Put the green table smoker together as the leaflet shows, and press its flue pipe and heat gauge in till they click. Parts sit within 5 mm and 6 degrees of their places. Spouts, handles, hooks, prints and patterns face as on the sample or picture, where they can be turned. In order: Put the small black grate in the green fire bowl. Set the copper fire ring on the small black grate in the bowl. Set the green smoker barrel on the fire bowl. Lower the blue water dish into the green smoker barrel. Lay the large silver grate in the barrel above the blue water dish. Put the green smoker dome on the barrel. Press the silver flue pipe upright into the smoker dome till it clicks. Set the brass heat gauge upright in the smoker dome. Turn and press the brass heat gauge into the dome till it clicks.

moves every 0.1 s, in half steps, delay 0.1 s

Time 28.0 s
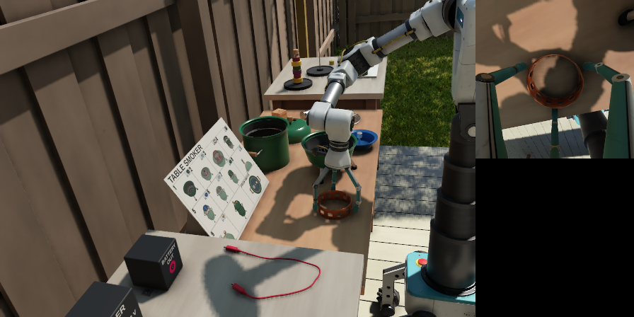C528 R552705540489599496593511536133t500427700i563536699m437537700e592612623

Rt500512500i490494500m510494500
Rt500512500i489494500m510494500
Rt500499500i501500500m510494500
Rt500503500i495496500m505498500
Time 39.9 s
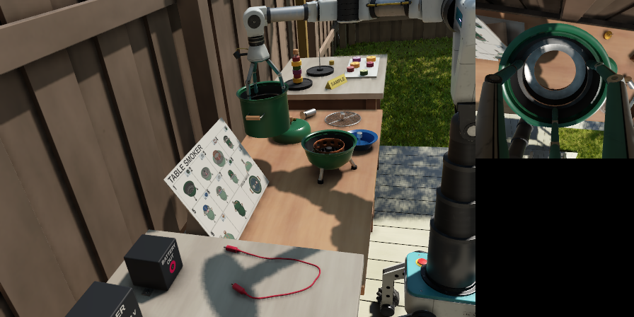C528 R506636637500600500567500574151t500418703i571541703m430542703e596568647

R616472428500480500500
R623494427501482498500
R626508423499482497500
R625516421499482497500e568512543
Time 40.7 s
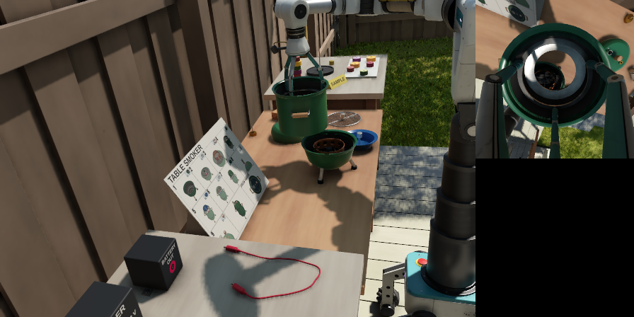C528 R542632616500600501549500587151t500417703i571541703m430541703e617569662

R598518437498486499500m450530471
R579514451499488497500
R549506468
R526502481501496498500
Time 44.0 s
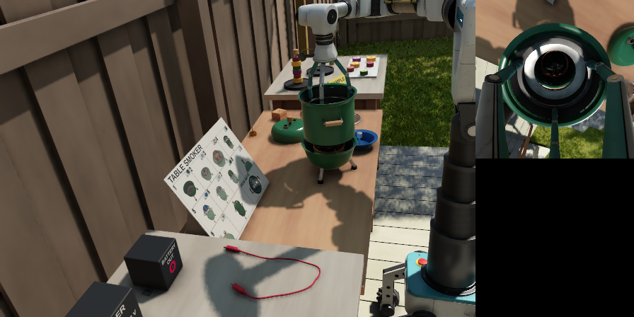C528 R561637604500600500540500592151t500417703i570541703m429541703e624572666

R501536496
R499532496499500502500
R501530496
R501528496
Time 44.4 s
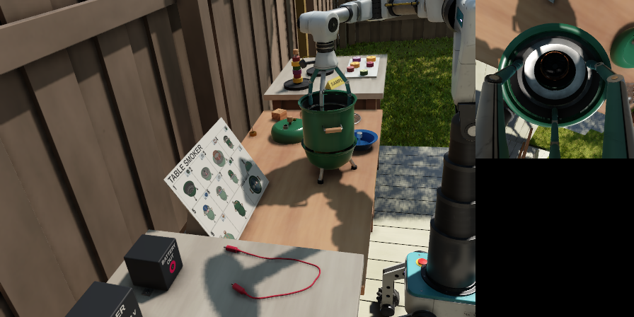C528 R561644604499600499540501592151t500417703i570541703m429541703e625575666

R503526497
R503518497
hold
hold
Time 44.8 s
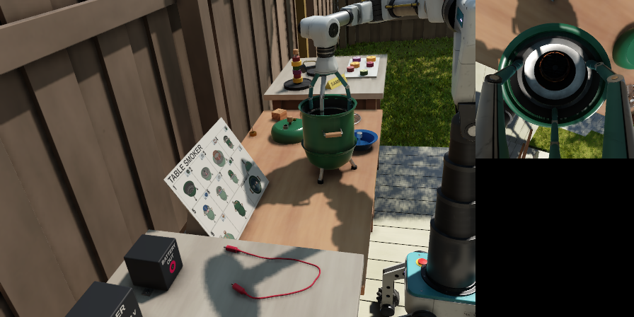C528 R561648604498600499540501592151t500417703i570541703m429541703e625577666

hold
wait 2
Rt500485493i520511491m479512490
Rt500497496i504502496m495503495
Rt500502497i498499497m501500497
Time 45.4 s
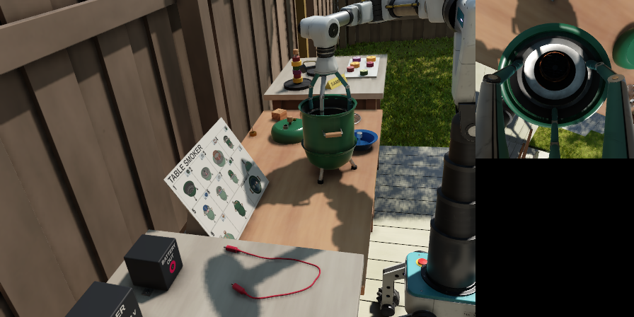C528 R561648604499600500540501592150t500417702i570540702m429541702e625577666

R503496499t500508498i494496498m506497498
R503472499t500510499i491495499m508495499
R503442499t500512500i490494500m509495500e506470506
R506414502500502500500t500513500i489493500m510494500
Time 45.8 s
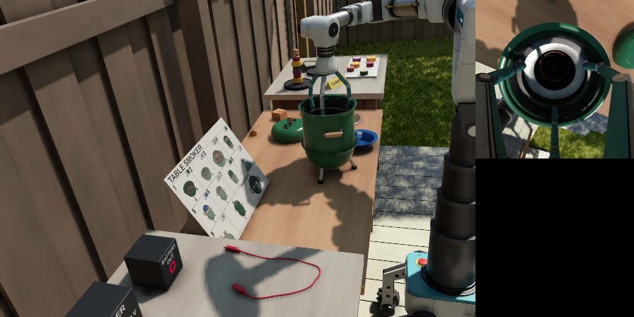C528 R561647604498600499540501592132t500427699i562536699m437536699e626577666

R514402509500506500500t500513500i489493500m510494500
R539414533500514500500t500513500i489494500m510494500
R566438561502522501500t500513500i489494500m510494500
R587466584501530503500t500513500i489494500m510494500
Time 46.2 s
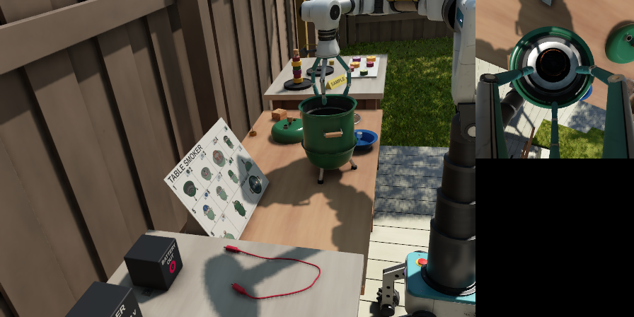C528 R564633607498600499544501590099t500445699i547527699m450529700e628570667

R599484594501534503500t500512500i489494500m510494500
R602494597501536503500t500512500i490494500m511494500
R604496598502536501500t500510500i491495500m511494500
R604500598502538501500t500505500i496498500m504498500
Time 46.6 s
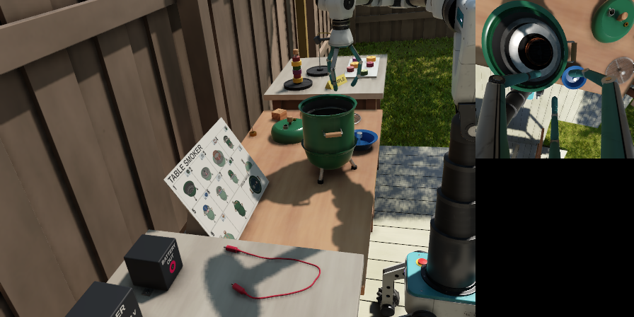C528 R577631620496600500558502582070t500460699i535520699m462522700e650568673

R602506595502540501500t500502500i497499500m504498500
R596528589501542503500t500506499i493496499m508496499
R587552579503544503500t500516496i480488495m520488495
R567584562503544503500t500501500i499499500m502499500
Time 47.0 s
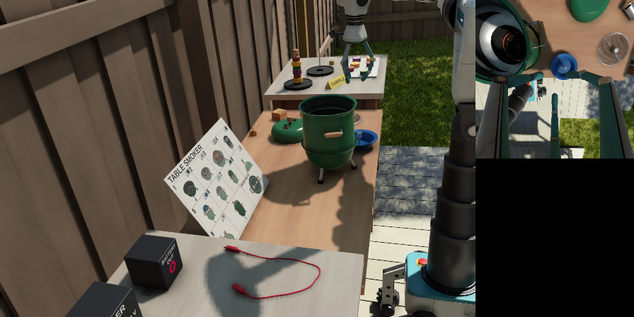C528 R595633638495600501576503565048t500470699i526515698m473516699e675566673

R547610542504544501500t500492502i508505502m493504502
R528628523502542501500
R516638510501540503500
R509640503503538503500
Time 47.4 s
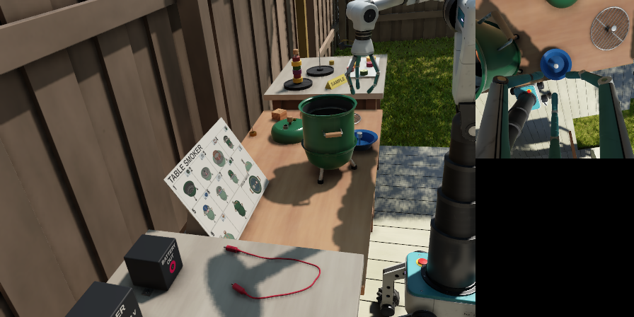C528 R602651645495600504589503545055t500466700i529517699m471517700e688565671

R506640500503536503500
R504638499503532503500
R503632499501528503500
R503612499501520503500
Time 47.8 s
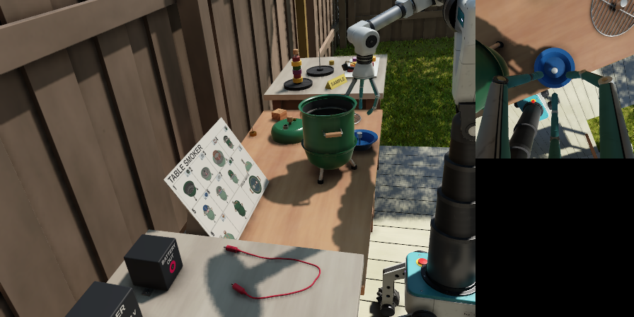C528 R603673646495600506596503527056t500465700i529517699m470517700e685569672

R503588499
R501554498
hold
hold
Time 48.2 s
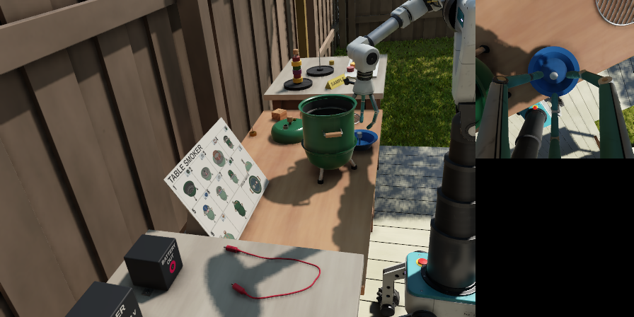C528 R603687646495600506598504521056t500465700i529517699m470517700e680573672

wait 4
R499498497
hold
hold
hold
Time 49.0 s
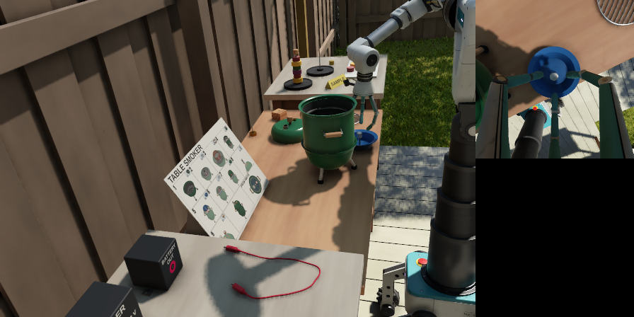C528 R602688646494600507598504521056t500465700i529517699m470517700e679574672

hold
R499518497500502500500t500506500i496497500m505497500e490498503
R496540499t500511500i491494500m510494500
R496554501t500503499i497498499m504498499
R497554501t500512497i484491496m516491496
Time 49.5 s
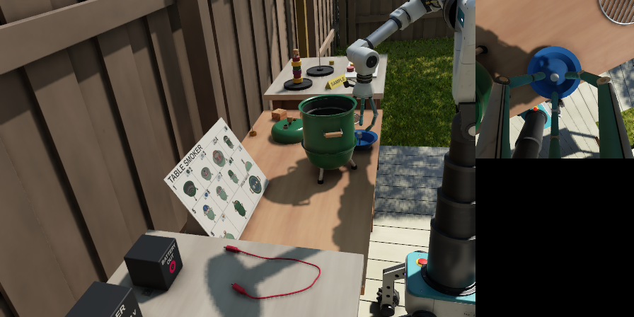C528 R602690646494600506598504520044t500472700i525514699m476514700e677574673

R500540500502500501500t500504500i497498500m503498500
Ri499499501
Rt500503500i495497500m505497499
Rt500500501i501501501m498501501
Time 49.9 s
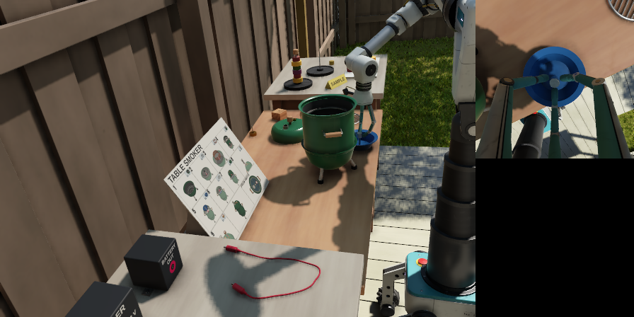C528 R602698647494600507598504520029t500478699i518510699m482510699e674577673

Rm497502501
hold
Rt500503500i498499500m503499500
Rt500506500i496498500m505497500
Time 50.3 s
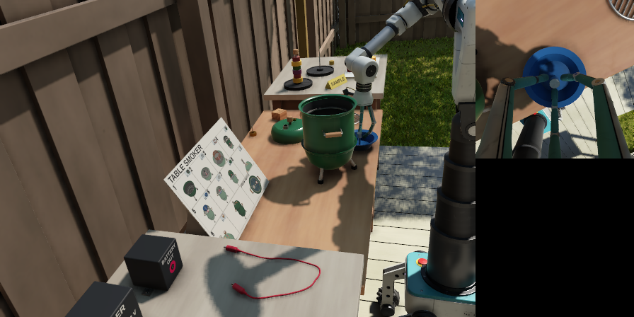C528 R601698647494600507598504520030t500478700i518511699m481511700e674577673

Rt500506500i496498500
Rt500506500i496498500m504497500
Rt500501500i496497500m505497500
Rt500506498i495497498m506496498
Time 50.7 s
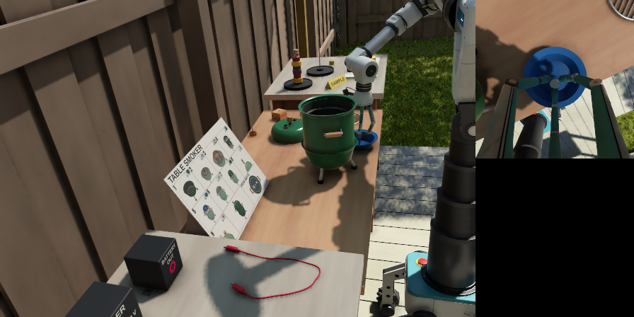C528 R601698647494600507598504520019t500484700i514509700m486508700e674577673

Rt500516494i483490492m518490492
Rt500524490i472484487m527484486
R501492498t500523490i472483486m528484486
R501470498t500523491i470482486m529483486
R501444498500498500500t500525490i468481484m531481484
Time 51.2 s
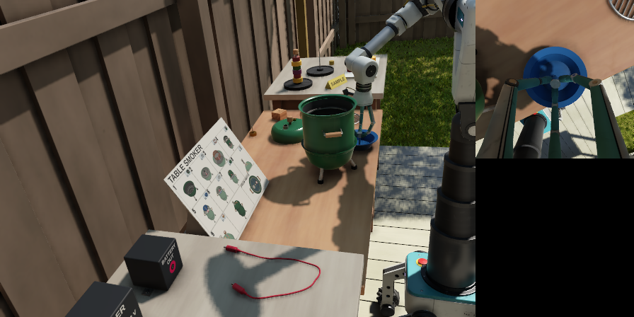C528 R601698647494600507598504520016t500487699i513508699m488508699e674577673

R499416497500496500500i467480483m532480483
R498394493500492500500t500525490
R496378492500488500500
R495366490498484499500
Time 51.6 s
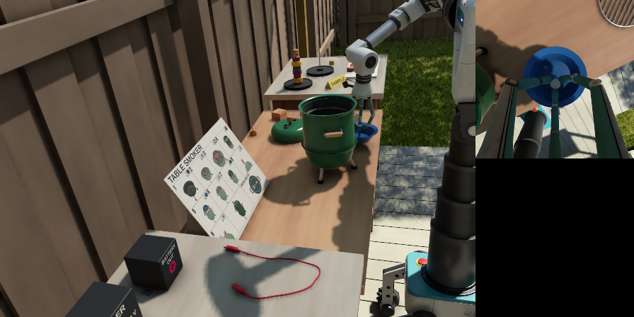C528 R601688647494600507598505522015t500487698i513508699m488508699e678573673

R493358489498482499500
R494356487498480499500
R494354487501480498500
R494354487501480498500
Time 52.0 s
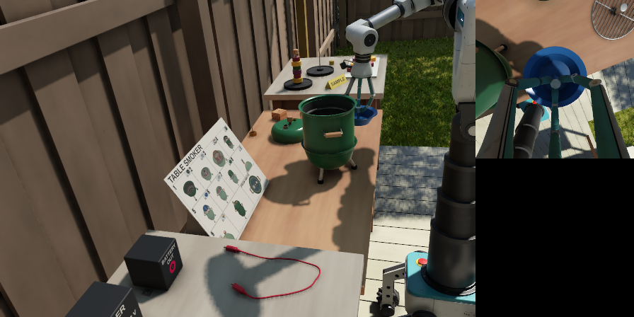C528 R600666646493600506595505530015t500487698i513508699m488508699e684568672

R491354488501480498500
R490354486499478497500
R481360476499476497500
R469368462499476497500
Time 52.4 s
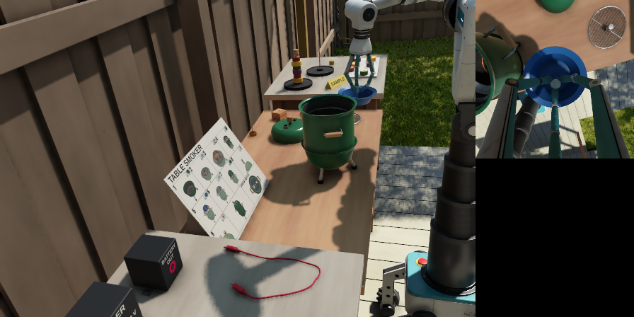C528 R599643644493600505591504541015t500487698i513508699m488508699e686565671

R448390442498474499500
R432416421498474499500e387498515
R417446405501476498500e364496514
R409470398501478498500
